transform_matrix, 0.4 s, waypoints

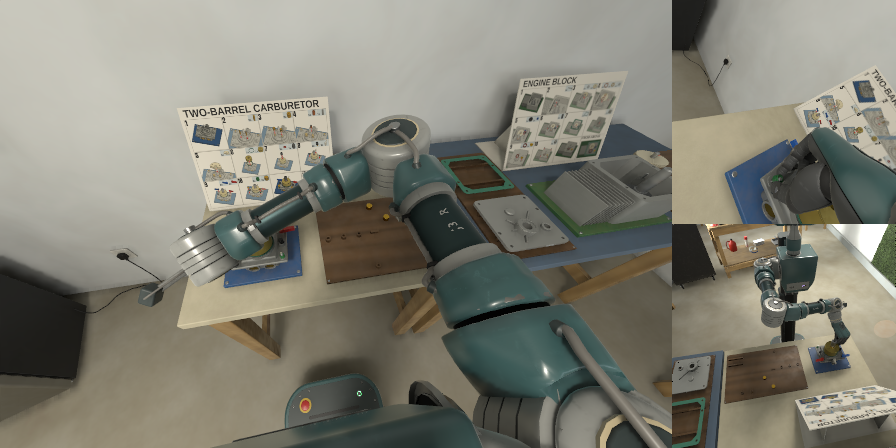R 431 188 69, 11 -12 -99, 86 51 4, 1, tips 16 35 125, 16 57 126, 6 45 66, -10 42 59, -22 41 53. Base. Head -10 52. Camera 128 -14 548, 60 -11 -79, -17 -98 0
matrix: -0.494 0.862 0.113 0.431 0.855 0.505 -0.116 0.188 -0.157 0.039 -0.987 0.069; gripper: 0.001; thumb: 0.016 0.035 0.125; index: 0.016 0.057 0.126; middle: 0.006 0.045 0.066; ring: -0.010 0.042 0.059; little: -0.022 0.041 0.053
base: 0.000 0.000 0.000
head: -0.175 0.908

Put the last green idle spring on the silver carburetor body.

matrix: -0.493 0.862 0.113 0.430 0.855 0.505 -0.116 0.187 -0.157 0.039 -0.987 0.066; thumb: 0.016 0.034 0.125; ring: -0.010 0.042 0.058; little: -0.021 0.041 0.053
